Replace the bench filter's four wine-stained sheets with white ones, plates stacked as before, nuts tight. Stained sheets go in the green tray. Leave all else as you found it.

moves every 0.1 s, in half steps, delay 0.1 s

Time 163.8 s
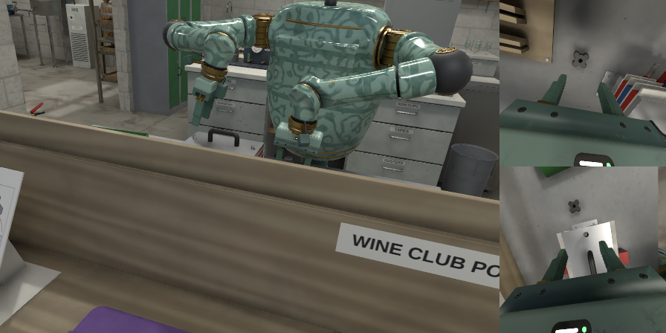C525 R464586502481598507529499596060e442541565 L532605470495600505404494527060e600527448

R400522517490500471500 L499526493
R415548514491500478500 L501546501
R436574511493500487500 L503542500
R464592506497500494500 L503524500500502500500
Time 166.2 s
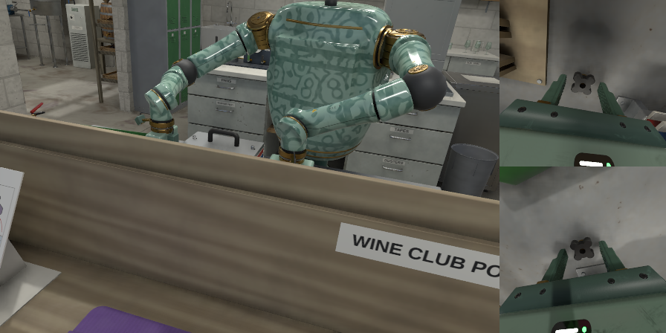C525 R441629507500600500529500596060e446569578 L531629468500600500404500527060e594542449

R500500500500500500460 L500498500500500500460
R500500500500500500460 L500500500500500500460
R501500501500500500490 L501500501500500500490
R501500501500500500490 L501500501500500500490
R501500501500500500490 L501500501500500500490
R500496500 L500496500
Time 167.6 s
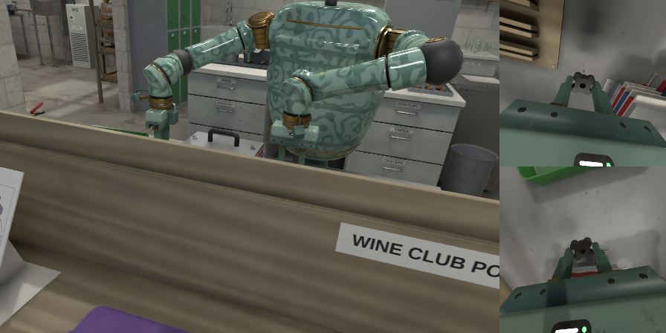C525 R441611507500600500512500599036e442561579 L531600468500600500404500527036e598524448

R500472500500460500500 L501426501
R501474499500460500500 L500450500500492500500
R500474500500462500500 L500474500500454500500e497468506
R501472501500462500500 L500490500500414500500e493462510
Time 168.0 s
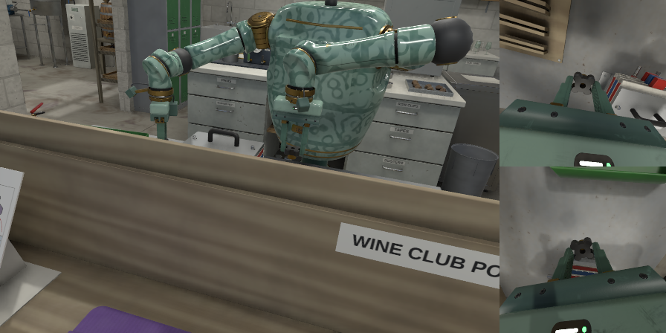C525 R441605506500600500483500599036e442560578 L531589468500600500401500515036e600516450

R500472503500462500500 L500498500500392500500
R501474501500462500500 L500498500500388500500
R501474499500462500500 L500498500500388500500
R503474500500460500500 L501498501500390500500
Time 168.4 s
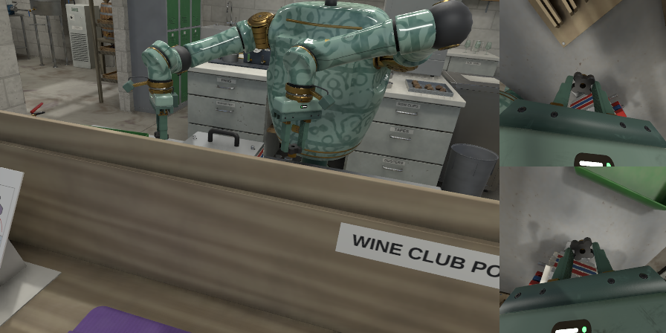C525 R441600507500600500456500590036e441558578 L531589468500600500420500440036e598509452

R506476503500460500500 L501498501500388500500e485460516
R506478503500462500500 L501498501500390500500
R507480504500462500500 L500498500500388500500e491476511
R508482503500462500500 L500500500500388500500e494490505
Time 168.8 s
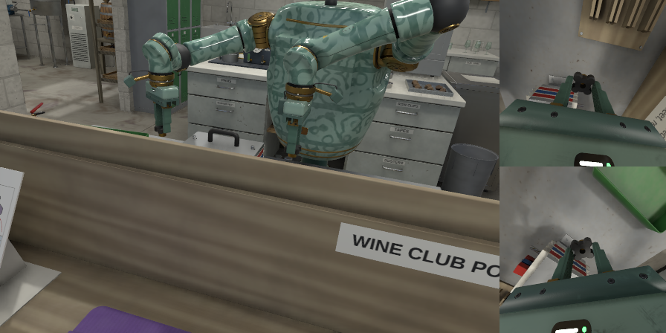C525 R442595507500600500432500574036e440556577 L531589468500600500488500401036e595502455

R511484503500462500500 L500500500500388500500e497494503
R511484503500460500500 L501498501500388500500e501502499
R513486505500460500500 L501498501500388500500e503506497
R515488505500462500500 L500500503500396500500e500500500
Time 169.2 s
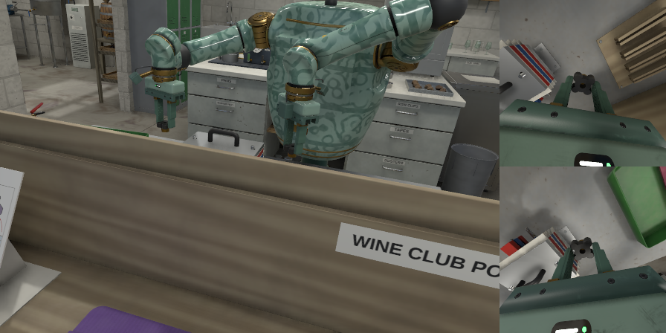C525 R444592508500600500414500551036e440556577 L531589468500600500564500423036e595501455

R515490505500462500500 L494498505500428500500
R517490506500462500500 L485498511500462500500
R520492506500462500500 L475500518500474500500
R522494506500462500500 L468500524500472500500
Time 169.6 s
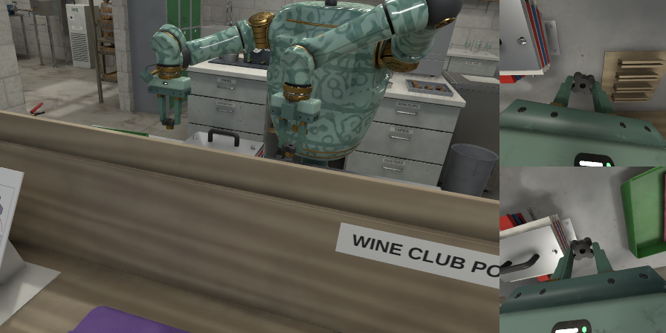C525 R448590509500600500403500526036e441557577 L528589470500600500588500453036e591500456

R522496506500460500500 L464500529500468500500
R521498508500460500500e498498504 L461500528499466501500e458498514
R524498508500460500500 L461500528499466501500e460510510
R525498509500462500500 L461500528501466501500
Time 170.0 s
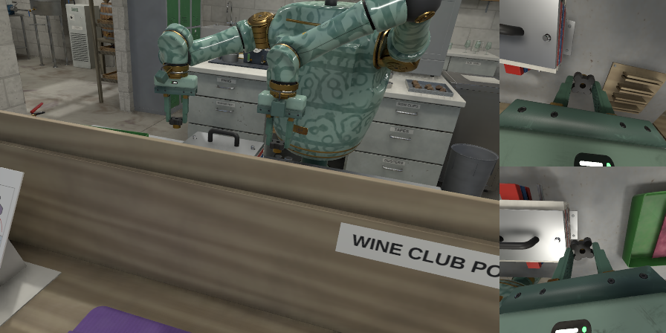C525 R452590510500600500400500497036e441557578 L520589476500600500597500475036e582499460

R527500508500462500500 L459500530501466501500
R527500508500462500500e501502501 L461500528500466500500
R525500509500464500500e497494503 L462500527499468501500
R522500506500466500500e497496503 L468500524499472501500
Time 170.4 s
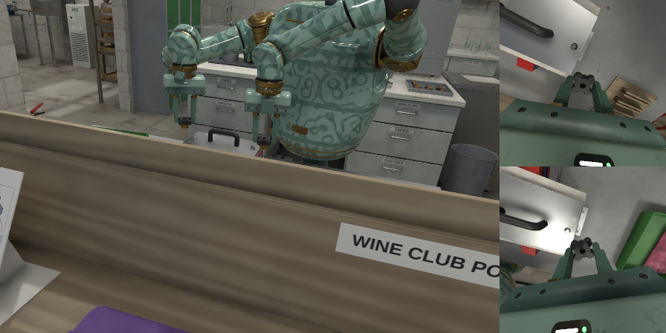C525 R458590511499600500405499469036e441557578 L512590482500600500600500500036e573498465

R518500505501474499500 L477500519500478500500
R513500505501482499500 L484498512501486501500
L493498507501494501500
hold
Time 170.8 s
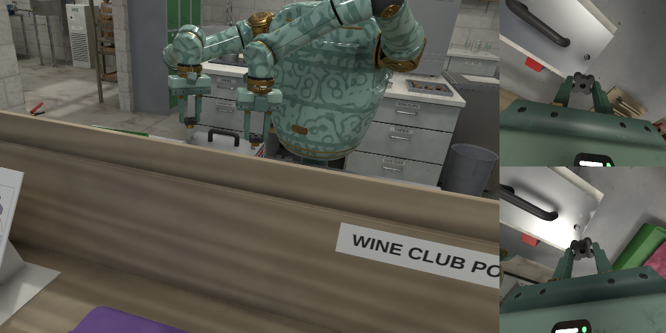C525 R460590512500600500410500456036e441557578 L508590484500600500599500511036e569498467

hold
hold
R510500485499500501500 L498504518
R518502472 L496508537499498501500
R521504467 L496508545
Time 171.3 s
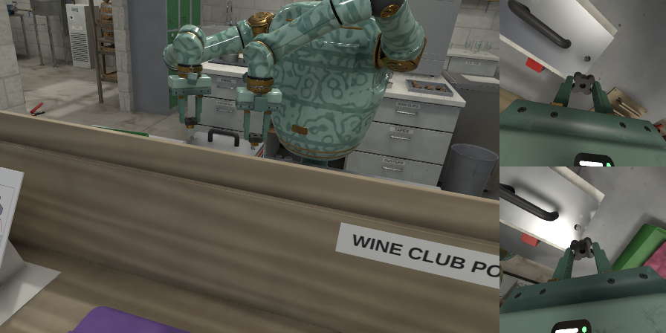C525 R461591510500600500410500456036e442558575 L508590487500600500599500512036e567497469

R518504472 L496506539499500501500
R512508483 L499510525
R504512496 L500514508
R500514500 L501516501
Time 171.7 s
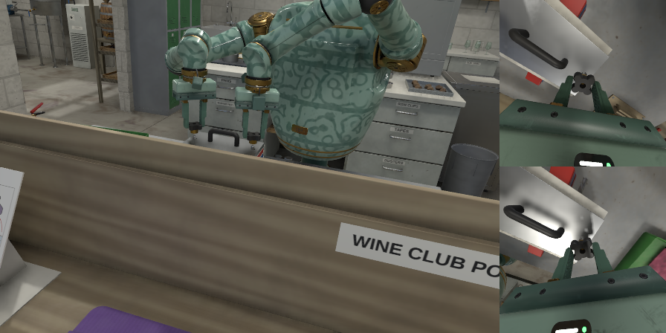C525 R464592505500600500410500456036e444559571 L507593493499600499599501512036e564497471

R500514500500506500500 L500514500500508500500
R501508501500546500500 L501508501500546500500
R503502500497588500500e493484504 L501504501499588499500
R503502500500610500500 L501504501499610499500
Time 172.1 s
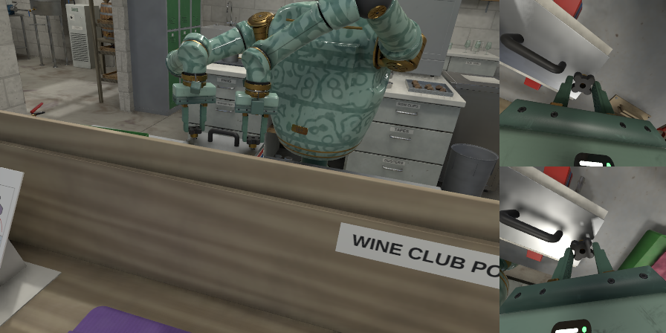C525 R464595505500600500403500477036e443558572 L507595493499600499600501490036e565502468

R500502500500616500500 L501504501499616499500
R500502500499616499500 L501504501499618499500
R500502500500616500500e491478503 L501504501499618499500
R500502500500616500500 L504504502499618499500
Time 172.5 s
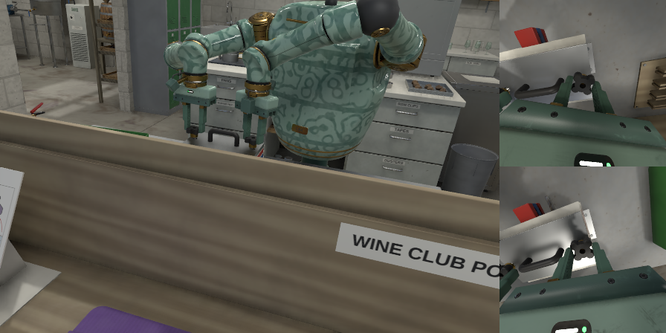C525 R464595505500600500417500556036e441552572 L507595493498600500560501420036e567511463

R499502501499616499500 L504504502497616497500
R499502501500616500500 L504504502497618497500
R497502503500616500500 L504506502497618497500
R497502503500616500500 L504506502497616497500
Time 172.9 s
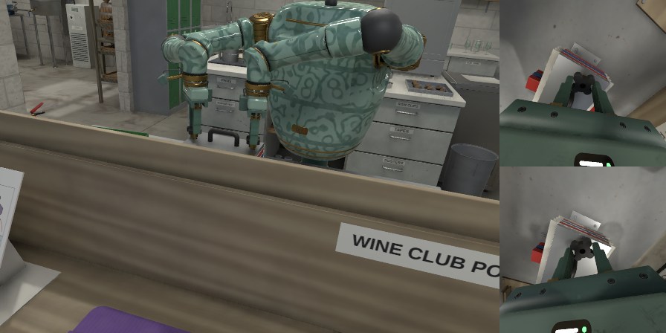C525 R465595505500600500486500599036e439546572 L507594493498600500481500402036e569519459

R497502503500616500500 L504506502496618498500
R497502506500616500500e496480501 L504506502496618498500
R497502506500616500500 L503506500496618498500
R497502506500616500500 L503506500496616498500
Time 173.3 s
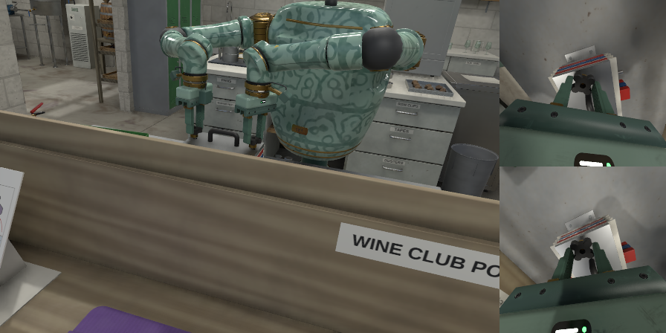C525 R465595504500600499564501577036e438541572 L507594493499600500415499448036e570527458

R498502507501616501500 L503506500496618498500
R498502507503616500500 L503506500496616498500
R500502508503616500500 L504506502496616498500
R500502508501616499500 L504506502499618499500
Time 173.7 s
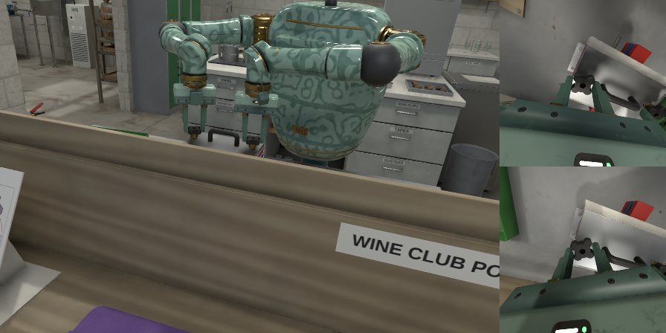C525 R464595504500600499600500503036e438536572 L507594493499600500404499529036e571535457

R500502508501614499500 L504506502499616499500
R503502509501614499500 L504506502497616497500
R503502509501608499500 L503506503497610497500
R503502509501578499500e501492499 L503506503499580499500
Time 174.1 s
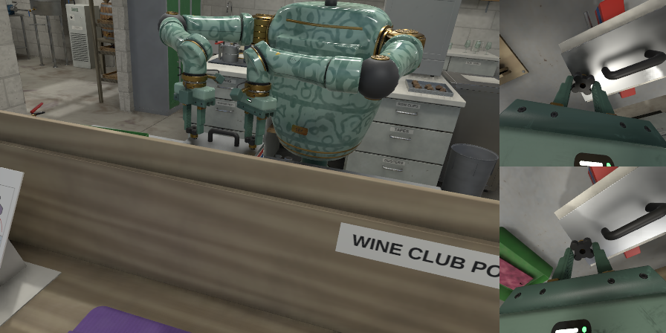C525 R464595504499600498577500436036e438531572 L507595493499600500448499585036e571540457

R503502509501544499500e498500504 L503506503499546499500
R504502507500522497500 L503506503499524499500
R504502507500512497500 L503506503499514499500
R504498507 L503502503
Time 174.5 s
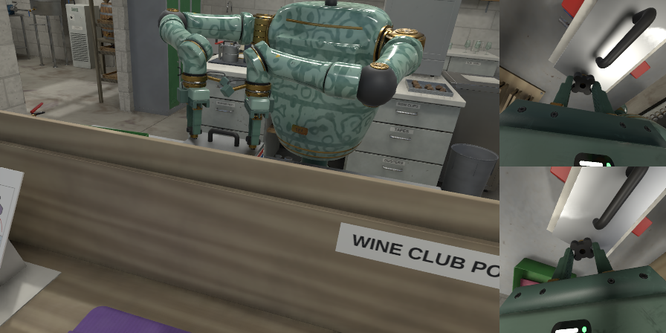C525 R464595504499600499545500411036e438529571 L507595493499600500486500599036e571544458

R504496507 L503498503
R504494507
hold
hold
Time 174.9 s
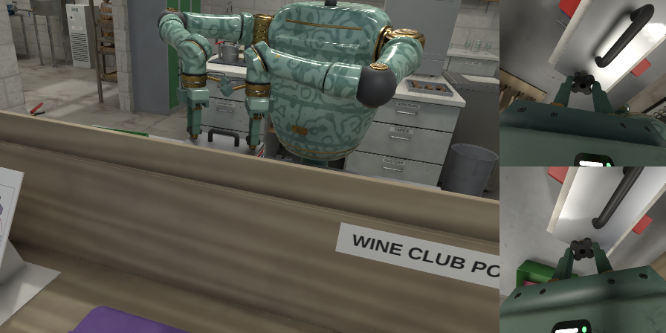C525 R464595504499600499544500410036e438529572 L507595493499600500488500599036e571544458

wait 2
L503498503497454500500
L503498503497408500500
L503498503499386499500
L503498503499384499500
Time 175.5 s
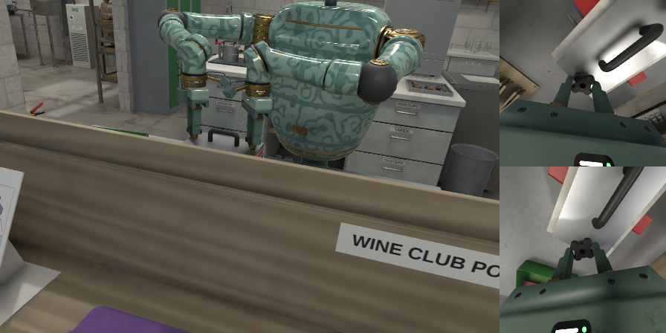C525 R464595504499600499544500410036e438529572 L507595493499600500448500586036e571538457

L503498503499384501500
L503498500499384501500
L503498500500384500500
L503498500499386501500e497470503
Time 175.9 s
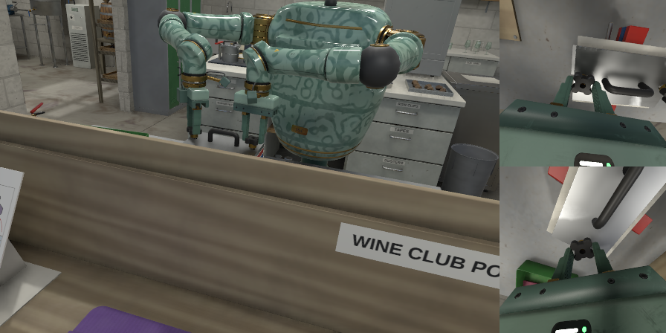C525 R464595504499600499544499410036e438529571 L507595493499600499402499520036e570530458

L503496500499384501500
L503496500499384501500
L503496500499384501500
L503496500500384503500
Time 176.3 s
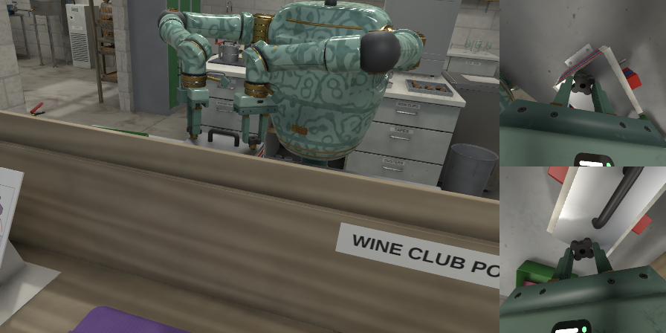C525 R464595504499600499544499410036e438529572 L507595493500600499420500440036e569523459

L503496500500384503500
L503496500497384503500
L503496500497384503500
L503496500497384503500
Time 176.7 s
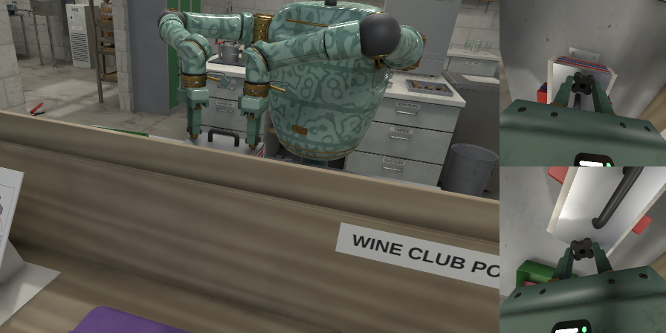C525 R464595504499600499544499410036e438529572 L507595493500600500491500400036e568515461

L503496500497386503500
L503496500497384503500
L503496500497384503500
L501496501497384503500
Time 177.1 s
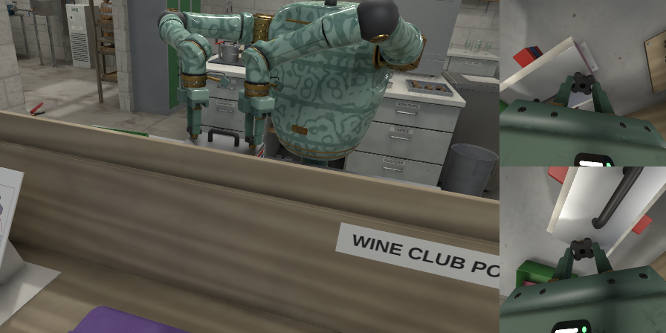C525 R464595504499600499544499410036e438529572 L507595493500600500568500427036e566507465

L501494501497386503500
L501494501497390503500
L501494501497422503500
L501494501499458501500
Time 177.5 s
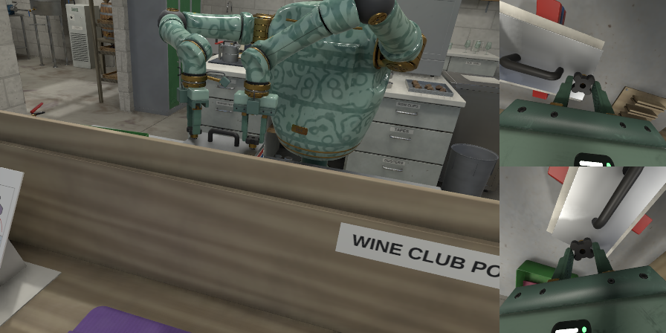C525 R464595504499600499544499410036e438529572 L507595493500600500600500497036e564499470

L501494501499480501500
L501492501497488503500
L501482501
L503472497
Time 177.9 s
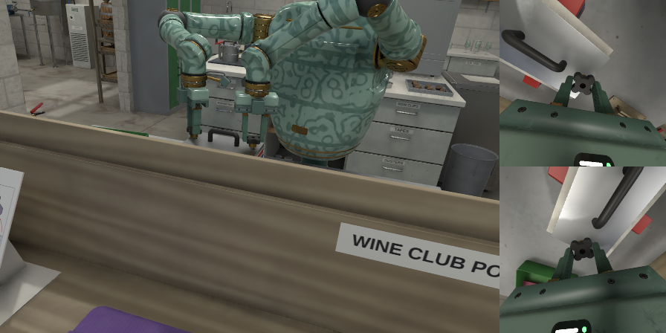C525 R464595504499600499544499410036e438529572 L507594493499600499599501512036e564497472

L505474479501500499500
L507484461
L507494461501500499500
L505498470
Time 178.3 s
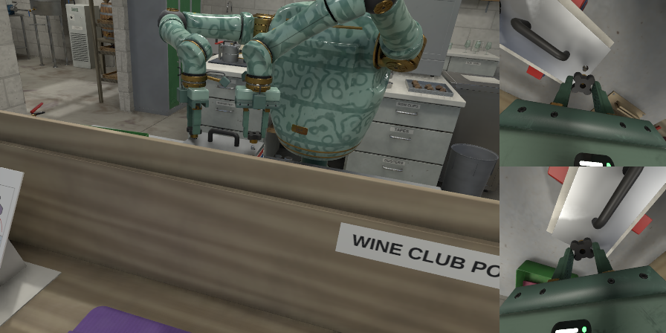C525 R464595504499600499544499410036e438529572 L508590487500600500599500512036e568497469

L503498486
hold
L503498503500500500500
hold
L501498507
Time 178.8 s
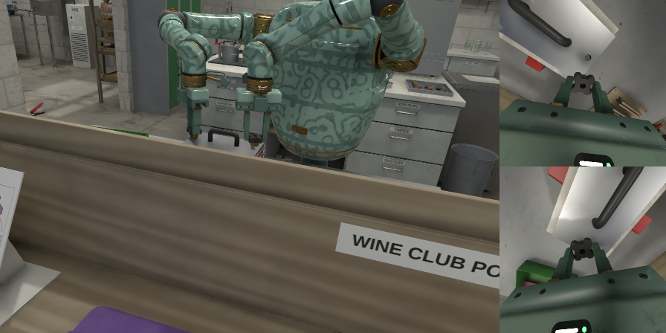C525 R464595504499600499543499410036e438529572 L508590484500600500599500512036e569498468

L499502523
L497506541499500501500
L498508548
L499506542
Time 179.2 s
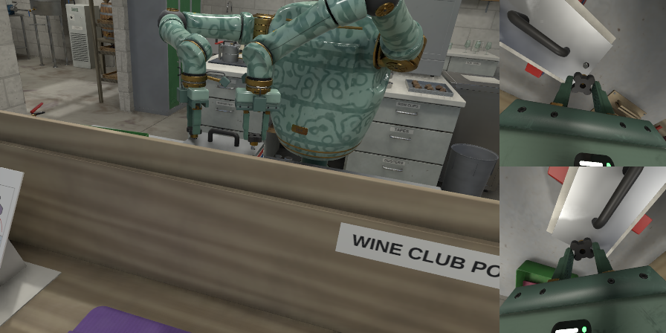C525 R464595504499600499543499410036e438529572 L508591490500600499599500512036e566497470

L499510528
L500512511
L501514504
L503514503499508501500
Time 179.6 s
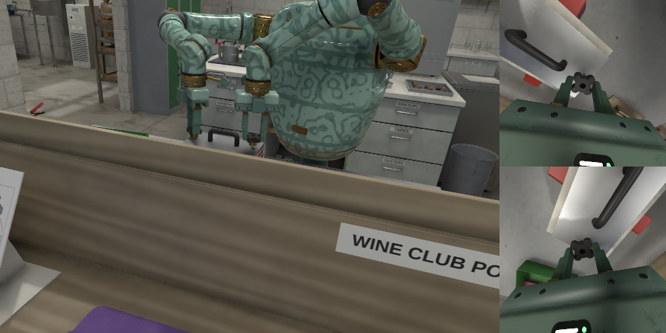C525 R464595504499600499543499410036e438529572 L507594493500600500599500512036e563498471

L503508503499546501500
L503504503499588501500
L503504503500612500500
L503506503499616499500
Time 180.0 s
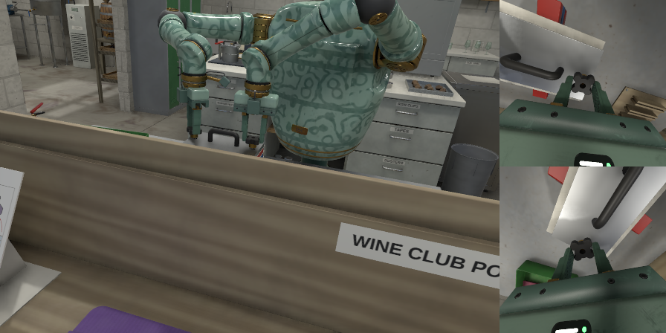C525 R464595504499600499543499410036e438529572 L507595493499600500592501461036e565504467

L504506504499618499500
L504506504499618499500
L504506504497618500500
L504506504497616500500
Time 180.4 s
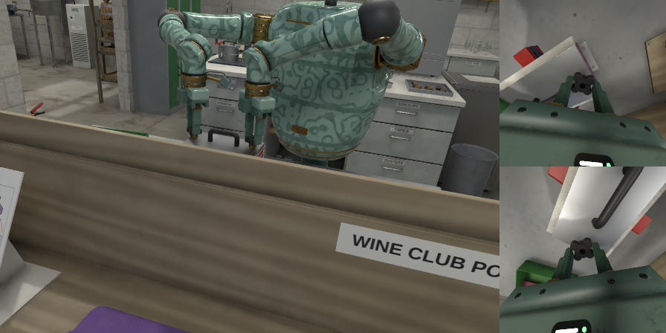C525 R464595504499600499543499410036e438529572 L507595493499600500542501409036e567511463

L504506504497616497500
L504506504497616497500
L504506504496618498500
L504506504497618500500
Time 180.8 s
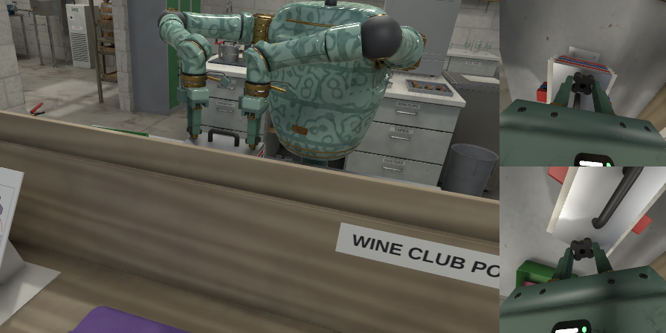C525 R464595504499600499543499410036e438529572 L507595493499600500452499412036e569521459

L504506504497618500500
L504506504496616498500
L504506504496618498500
L504506504499618499500
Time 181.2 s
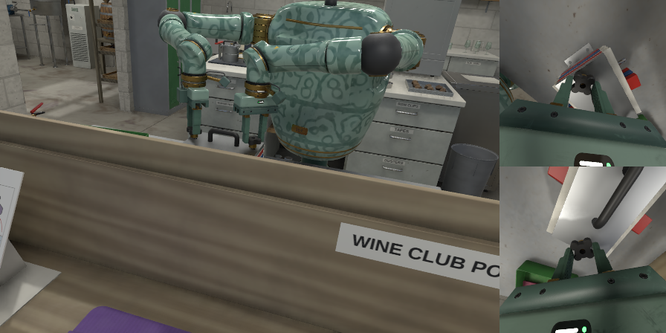C525 R464595504499600499543499410036e438529572 L507595493499600500403499477036e570529458

L504506504499618499500
L504506504499618499500
L504506504499616499500
L504506504499616499500
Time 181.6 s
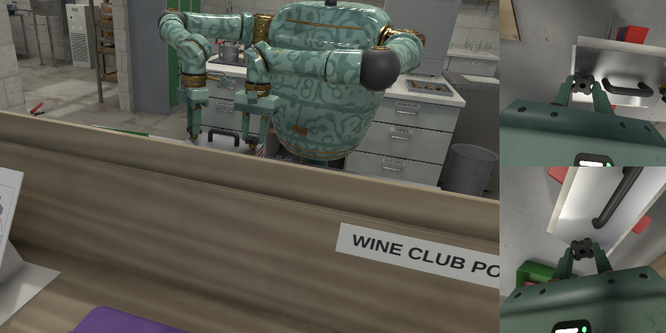C525 R464595504499600499543499410036e438529572 L507595493498600500418499557036e571536457

L504506504497618497500
L504508504496610498500
L504506504497580500500
L504506504499544499500
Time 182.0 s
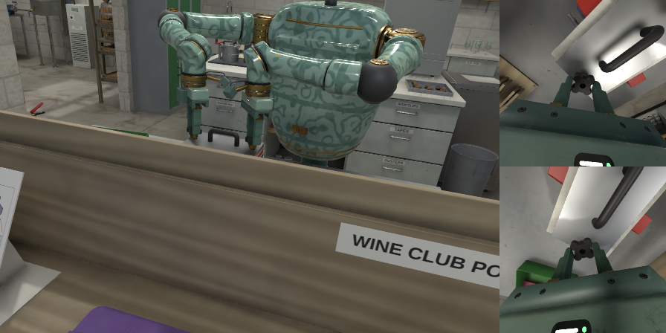C525 R464595504499600499543499410036e438529572 L507595493499600500472500596036e571541458

L504506504499524499500
L504506504499514499500
L504502504
L504498504
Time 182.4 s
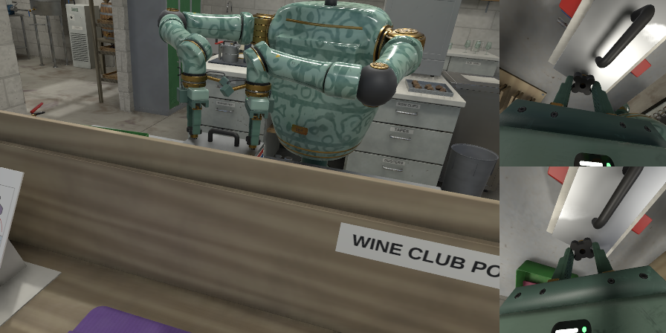C525 R464595504499600499543499410036e438529572 L507595493499600500487500599036e571543458

L504496504
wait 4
R504496507501500499517 L504498504499500499517
R504498507501492499500 L504498504499494499500
R503498506501452501500 L503498503499454499500e499492499
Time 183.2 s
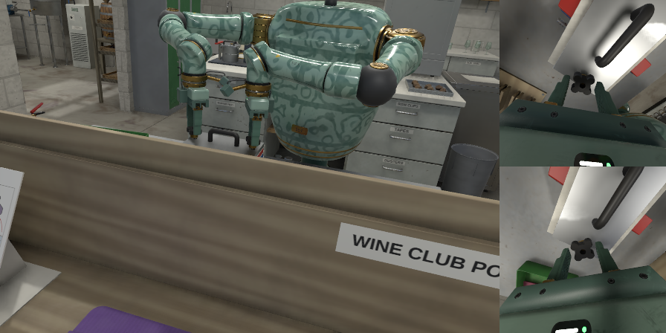C525 R464594505500600499545499411053e438529572 L507594494499600500486500599053e571543458

R500500500501410501500 L500500500500412500500
R499500499500388500500 L500500500501390501500
R500500500500386500500 L500498500500386503500
R501498501500384500500 L501498501499384501500
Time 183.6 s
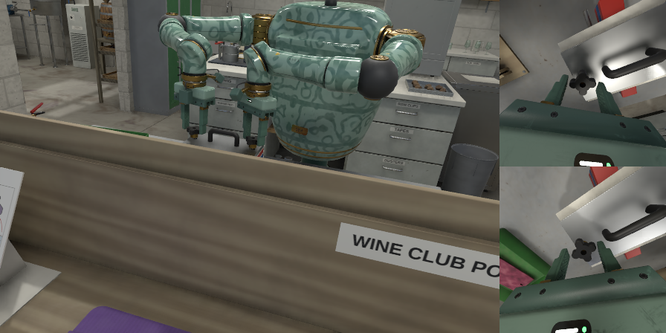C525 R464595505500600499593500462053e438534572 L507595494499600499425499566053e571537457

R501498501500384500500 L501498501500384500500
R500500500501384501500 L500498500501384501500
R500500500501384501500 L500498500501384501500
R503498500500384500500 L501498499501384501500
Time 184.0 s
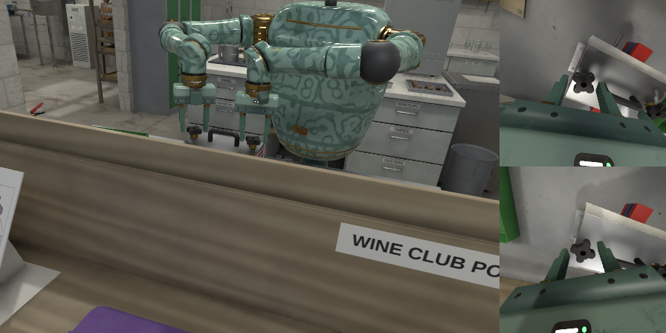C525 R464595505500600500590500545053e438539572 L507595494499600499401499488053e570529458

R501498501500386500500 L500498500501386501500
R501500501499384501500 L500498500501384501500
R500500500499384501500 L501498501501384501500
R500498500500384500500e507532499 L501498501501384501500
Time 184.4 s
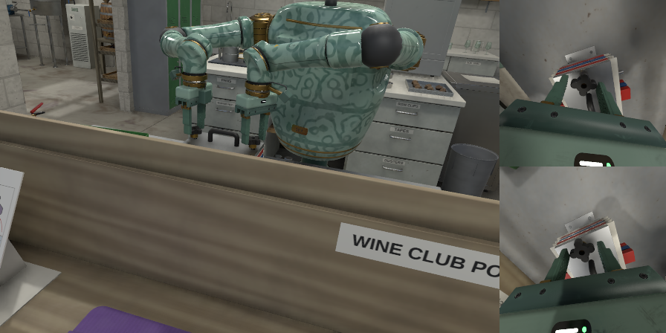C525 R464595505500600499527501596053e439544573 L507595494499600499443499418053e569521459

R501498499501386501500 L501498501501386501500
R501500501500386500500 L500498500501384501500
R501500501499384501500 L500498500501384501500
R501500501499384501500 L500498500501386501500
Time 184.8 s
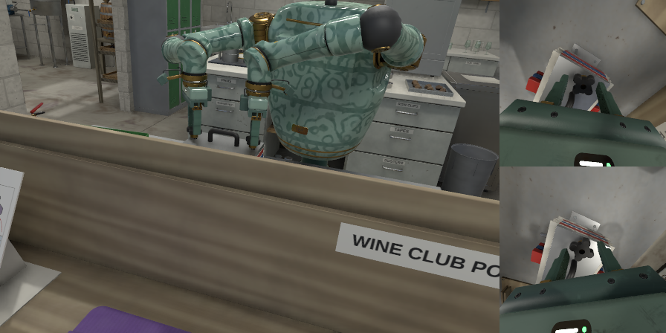C525 R464594505500600499447500585053e440550573 L508595494499600499523500403053e568513462

R500500500501386501500 L500498500501386501500
R500498500501386501500e511532495 L501498501501386501500
R500498500500386500500 L501498501501386501500
R501500501500384500500 L500498500501384501500
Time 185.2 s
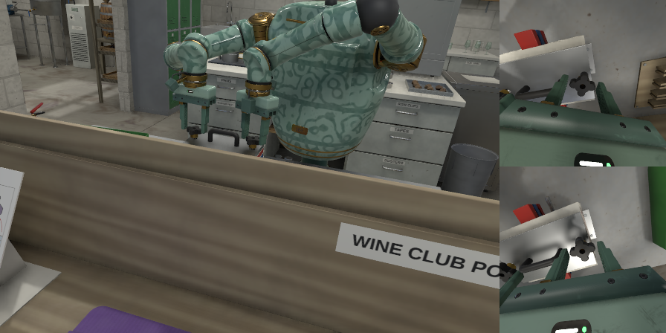C525 R464594505500600500402500518053e442557572 L508595494499600499587501451053e566504466

R501500501499390501500 L500498500501390501500
R501500501499422501500 L500498500501422501500
R500498500500458500460 L501498501500458500460
R501498499500480500460 L501500501500480500460
